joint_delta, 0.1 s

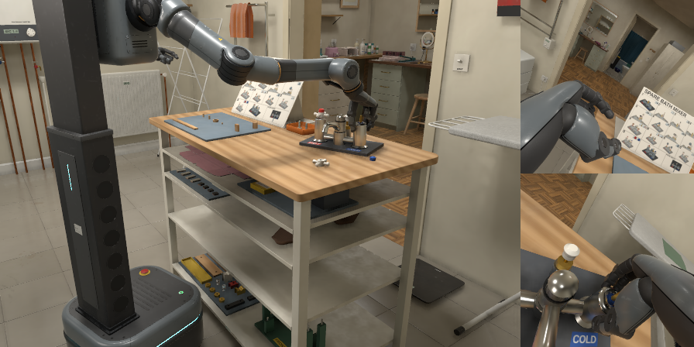R joints 9 54 4 67 52 -52 0, 535 -661 936, -2 0 -100, 95 -32 -2, 42, tips 17 16 123, 26 75 125, 6 74 125, -14 42 56. L joints 0 71 -2 96 130 -37 12, 588 358 1109, 19 -91 -38, -98 -21 0, 19, tips 17 -22 124, 26 -71 125, 6 -44 75, -13 -40 67. Torso joints 780. Base. Camera -808 -1314 1288, 73 60 -34, 63 -78 -1

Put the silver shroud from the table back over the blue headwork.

R494511510522502482510514t500494500i501508500m500510500r500499505 L499500501500500500500499t500501500i500499500m500500500r500500500 B500500500
